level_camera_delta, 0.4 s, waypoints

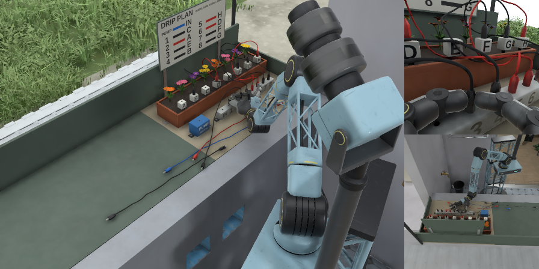R 194 1304 1822, -22 9 97, 97 -1 22, 6, tips 0 -17 157, 30 96 176, 0 13 160, -30 94 176. Camera 2276, 0 65 76, 100 0 0

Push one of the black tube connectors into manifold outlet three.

R500499500500500500502t500499500i500500500m500501500r500500500
